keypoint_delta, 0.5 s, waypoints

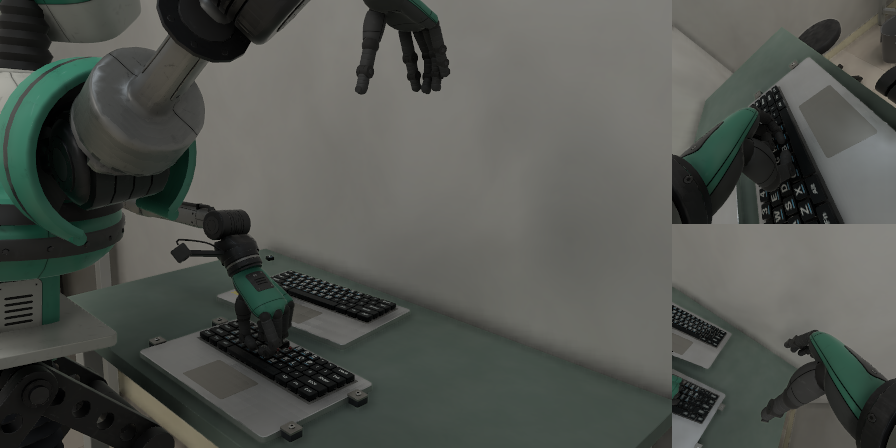R 77 47 890, 0 100 0, 72 0 69, 96, tips 15 -12 123, 21 106 124, 4 106 125, -13 107 122, -28 104 102. L -113 483 956, 0 100 -2, -70 2 72, 4, tips 18 -32 107, 18 -59 108, 7 -43 70, -10 -41 61, -21 -40 56. Base. Camera 500, 1 26 96, 100 -2 0

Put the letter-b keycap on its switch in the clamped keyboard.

R500500500 L500502500497501503503501497t500503500i500497500m500500500r500501500l500500500
